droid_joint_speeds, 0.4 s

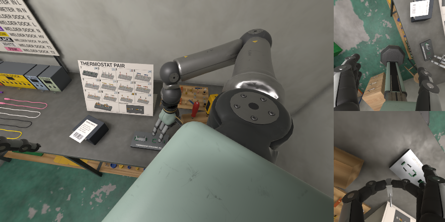R joints 86 83 -103 139 -77 -12 65, 304 -341 90, -1 4 -100, 18 98 4, 8, tips 0 -14 128, 23 80 145, 0 11 130, -23 78 145. L joints 146 28 -110 120 -71 46 -89, 398 102 403, 0 0 -100, 0 -100 0, 126, tips 0 76 145, 23 -74 147, 0 -74 147, -23 -74 147. Torso joints 776. Base. Head -52 52. Camera 99 -61 675, 38 -48 -79, -79 -62 0

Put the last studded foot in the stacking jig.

[0.06, -0.42, -0.12, 0.11, -0.05, -0.04, -0.82, 1.00, 0.000, 0.000, 0.000, 0.000, 0.000, 0.000, 0.000, 0.000, 0.000, 0.000, 0.000, 0.000, 0.00, 0.00, 0.00, 0.00, 0.00, 0.00, 0.01, 0.00, 0.000, 0.000, 0.000, 0.000, 0.000, 0.000, 0.000, 0.000, 0.000, 0.000, 0.000, 0.000, 0.000, 0.000, 0.000, 0.000, 0.00, 0.00]
